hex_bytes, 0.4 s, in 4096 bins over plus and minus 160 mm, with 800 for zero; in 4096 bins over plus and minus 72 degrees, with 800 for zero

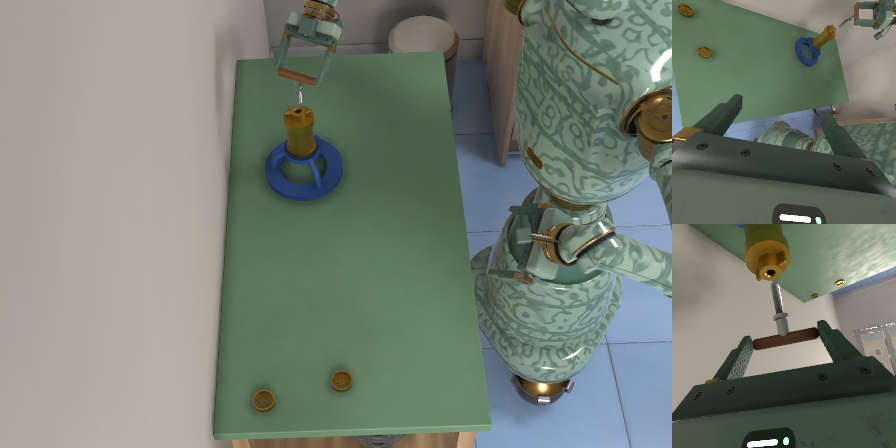R -132 1381 1417, -33 60 -73, 91 1 -41, 89. L 252 1308 909, -53 67 52, 36 -38 85, 110. Base. Camera 1698, -3 81 59, 100 4 0

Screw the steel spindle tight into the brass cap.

84C7ED8497F67ED8164AC802803802800800800000800800800
